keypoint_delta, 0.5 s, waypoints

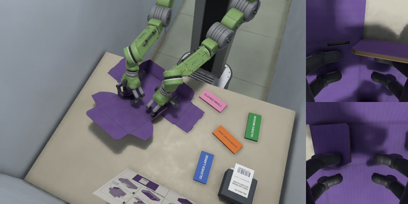R -192 1023 558, -20 91 -36, 78 -8 -62, 48, tips 19 -32 130, 18 32 131, -18 31 130, -18 -32 131. L -62 1065 524, -34 94 -8, -63 -29 -72, 48, tips 19 32 130, 18 -32 131, -18 -33 130, -18 32 131. Base. Camera 1080, -6 88 46, 100 7 0

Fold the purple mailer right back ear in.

R502517476505504514497509518t499501500i500500500m500500500r500500500 L502506501494497494504502507t500500500i500492504m500500500r500500500 B500500500
